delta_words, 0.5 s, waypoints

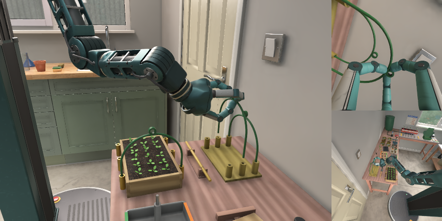R 196 182 563, 97 14 22, 14 -99 3, 11, tips 0 -8 135, 14 8 135, -15 8 135. Camera 374, 0 35 94, 100 0 0

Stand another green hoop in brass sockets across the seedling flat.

R left 25 up 43 near 5 cw 9 close 11t500505497i488494493m511495493
